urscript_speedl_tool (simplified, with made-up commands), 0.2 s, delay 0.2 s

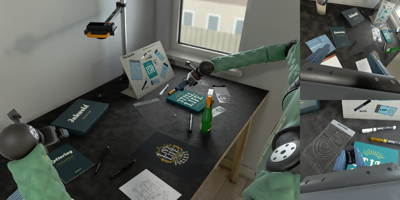R 191 761 1487, -68 71 17, 25 0 97, 25. L -314 536 670, -4 62 79, 92 -28 27, 110. Base. Camera 882, 1 50 87, 100 -1 0

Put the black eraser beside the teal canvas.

right: speedl(in_tool([-0.132, 0.198, -0.020, 0.09, -0.01, -0.05]), a=5)
right: rq_move(214)
left: speedl(in_tool([0.000, 0.000, 0.000, 0.00, 0.00, 0.00]), a=5)
left: rq_move(0)
set_base([0.000, 0.000, 0.00])
